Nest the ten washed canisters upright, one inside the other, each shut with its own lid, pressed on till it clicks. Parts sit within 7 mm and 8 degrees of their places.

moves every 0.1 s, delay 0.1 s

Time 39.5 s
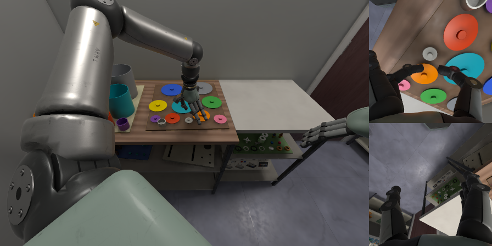C545 R606583300500600500424500565126t500425645i523574647m500574647r477574647e606498226 L507622389500600501437499577026t500523629i523397629m500480631r477399631e453514346 E540545

hold
hold
L500499498
hold
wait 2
L501502499
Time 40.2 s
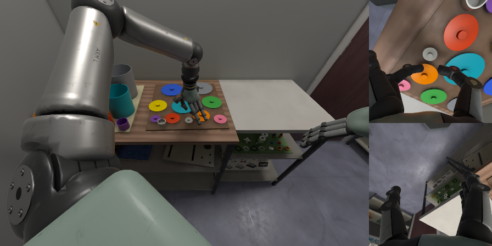C545 R606583300500600500424500565126t500425645i523574647m500574647r477574647e606498226 L507622388500600501437499577026t500523629i523397629m500480631r477399631e453514346 E540545

L501507498
L501515498
L501521498
L501523498
L501521498
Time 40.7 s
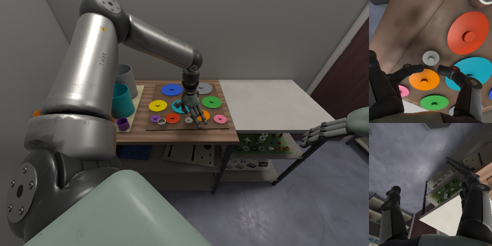C545 R606583300500600500424500565126t500425645i523574647m500574647r477574647e606498226 L508630388500600501437499577026t500523629i523397629m500480631r477399631e454518348 E540545

L500518498
L500513499
L500508499
L500505498
hold
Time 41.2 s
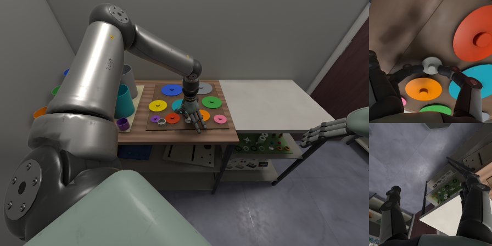C545 R606583300500600500424500565126t500425645i523574647m500574647r477574647e606498226 L508638388500600501437499577025t500522628i523397629m500480629r477399631e457522350 E540545

hold
Lm500499502
Lm500498502
hold
Lt500500502m500498503
L499502499
L499500499
L499498499m500497503
L499498500
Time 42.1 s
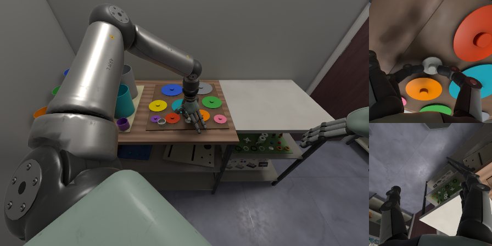C545 R606583300500600500424500565126t500425645i523574647m500574647r477574647e606498226 L508638388500600501437499577024t500522629i523397629m500480630r477399631e456522350 E540545

L498498500t500498500m500501501r500498498
L498500500t500495499m500505500
L499502499t500495499m500506499
Lt500495499m500506499
Lm500505500
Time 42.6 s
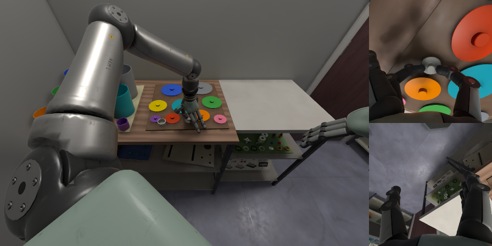C545 R606583300500600500424500565126t500425645i523574647m500574647r477574647e606498226 L508637389500600501437499577018t500519629i523397629m500484630r477400631e456522350 E540545

hold
Lt500500499i500501501m500503499r500498498
Lt500495496i500505504m500511494r500501500
Lt500489493i500506505m500519488r500504503
Lt500488493i500506505m500520487r500506504
Lt500487493i500506505m500521487r500505504
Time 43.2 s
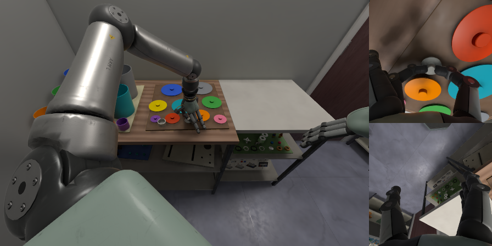C545 R606583300500600500424500565126t500425645i523574647m500574647r477574647e606498226 L508638389500600501437499577011t500516628i523401632m500488629r477404635e456522350 E540545

L500500499i500506505r500503502
Lt500486493i500507505
Li500507504r500503502
Lt500487493i500506504r500504503
Li500507504m500520487r500505503
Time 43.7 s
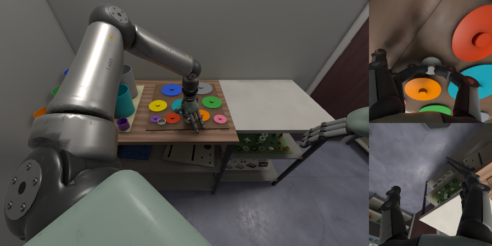C545 R606583300500600500424500565126t500425645i523574647m500574647r477574647e606498226 L508638389500600501437499577010t500516628i523410639m500488630r477409638e456522350 E540545

Lt500488493i500507504r500503502
Li500504502m500520488r500502501
L499500499t500488494i500503501m500519488r500504502
L499495499i500503501
L497489498500501500500i500503501r500506503
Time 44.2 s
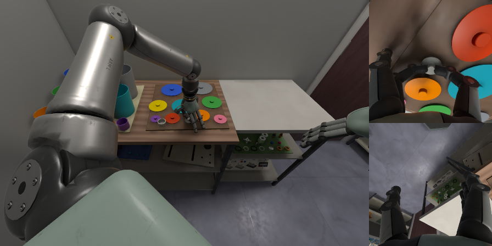C545 R606583300500600500424500565126t500425645i523574647m500574647r477574647e606498226 L508638389500600501437500577010t500516628i523418643m500488630r477410639e456522350 E540545

L491483497500503500500t500489494i500503501r500506504
L484479496501506500500m500519488r500506503
L474477494501510501500
L465479493500513501500
L459486493499515500500t500490494m500518488r500503501
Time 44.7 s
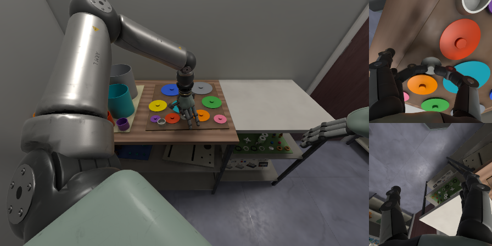C545 R605583300500600500424500565126t500425645i523574647m500574647r477574647e606498226 L500629387500600501444499583010t500516628i523422645m500488630r477419644e448516347 E540545

L456494492499516500500r500503501
L460500492500515500500t500490495
L469503494500512501500
L479503496500508501500
L488502497500505501500
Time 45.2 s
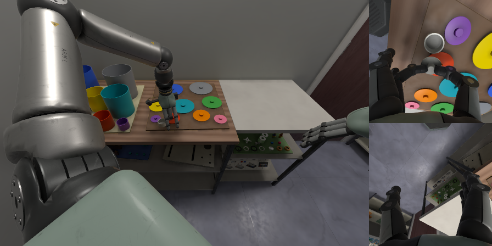C545 R606583300500600500424501565126t500425645i523574647m500574647r477574647e607498226 L480626384501600501469500595010t500516628i523422645m500488630r477422645e430514341 E540545

L495500497
hold
hold
hold
hold
L496499498
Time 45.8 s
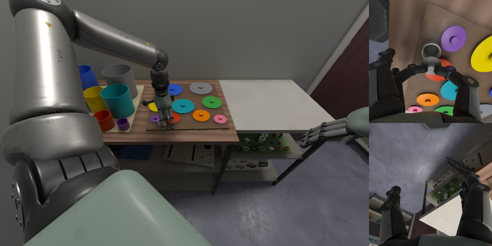C545 R606583300500600500424500565126t500425645i523574647m500574647r477574647e606498226 L476627384500600501473499596010t500516628i523422645m500488630r477422645e428515340 E540545

L492500496
L489503495
L489506495
L492509496
L497508498
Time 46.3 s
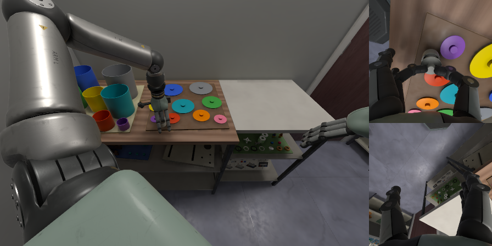C545 R606583300500600500424500565126t500425645i523574647m500574647r477574647e606498226 L472629382500600501473499596010t500516628i523422645m500488630r477422645e424516339 E540545

L499506498
L500503498
hold
hold
hold
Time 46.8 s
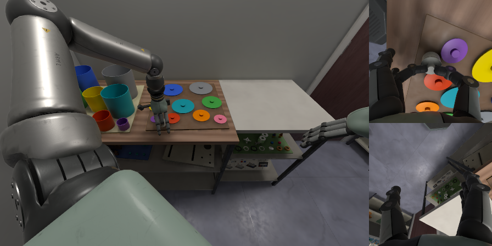C545 R606583300500600500424500565126t500425645i523574647m500574647r477574647e606498226 L471632382500600501473499596010t500516628i523422645m500488630r477422645e424518340 E540545

L500501499
L501504499
L500507499
L500510499
L500514498t500489495m500520487
